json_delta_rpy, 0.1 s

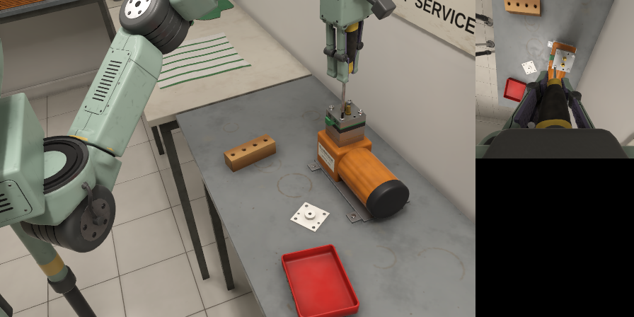R 757 49 274, 0 0 -100, 97 24 0, 24. Base. Camera 375 -552 665, 19 74 -64, 93 -34 -11

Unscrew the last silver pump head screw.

{"arm": {"position": {"x": 0.0, "y": 0.0, "z": 0.4}, "rotation": {"roll": 0.1, "pitch": 0.0, "yaw": -11.8}, "grip": 0.00}}
